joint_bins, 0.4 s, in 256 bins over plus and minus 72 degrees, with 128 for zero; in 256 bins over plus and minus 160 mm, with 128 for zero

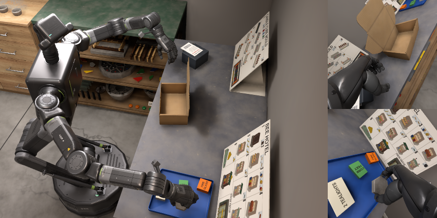R joints 81 56 -57 44 84 -66 -31, 611 -557 61, 1 -5 -100, 98 21 0, 51, tips 15 13 125, 23 79 125, 6 79 125, -9 41 57, -21 39 52. L joints 75 52 -47 98 81 -81 0, 526 234 136, 0 0 -100, -76 64 0, 44, tips 15 -17 124, 21 -76 126, 4 -77 125, -12 -77 122, -28 -79 109. Torso joints 267. Base. Camera 573 -1115 1250, -3 66 -75, 100 3 -2

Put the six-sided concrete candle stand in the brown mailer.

122 136 127 161 122 129 155 96 128 128 128 128 128 128 128 128 128 127 129 127 128 129 127 128 128 128 128 128 128 128 117 128 128 128 128 128 128 128 128 128 128 128 128 128 128 128 128 128 128 128
